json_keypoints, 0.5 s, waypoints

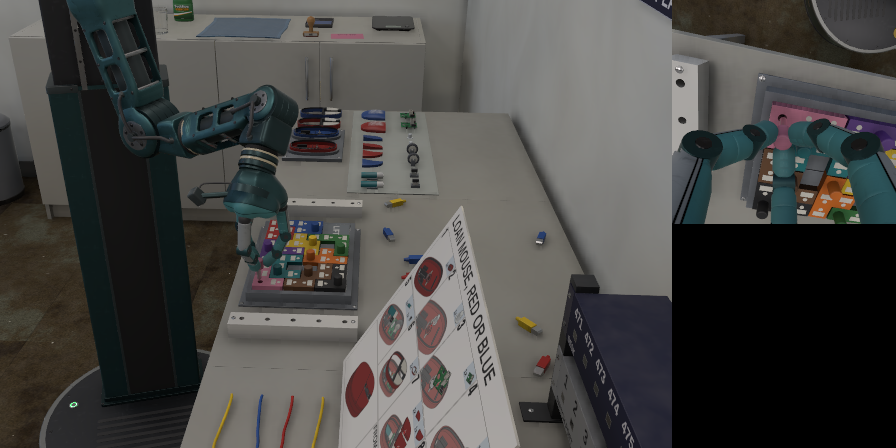R 375 225 75, 0 0 -100, -82 58 0, 10, tips 0 -14 152, 11 6 152, -11 6 153. Base. Camera 1399 95 687, -85 22 -47, 24 97 0
{"arm": {"points": [375.3, 225.0, 194.8, 387.2, 216.5, 74.7, 362.9, 233.6, 74.8], "thumb": [0.0, -14.4, 152.5], "index": [11.1, 6.4, 151.9], "middle": [-10.6, 6.1, 153.0]}, "base": [0.0, 0.0, 0.000]}

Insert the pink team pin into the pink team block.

{"arm": {"points": [373.6, 224.7, 186.4, 383.5, 220.3, 66.5, 367.1, 231.8, 66.4], "thumb": [0.0, -5.2, 148.3], "index": [1.9, 1.3, 146.7], "middle": [0.6, -1.0, 146.8]}}
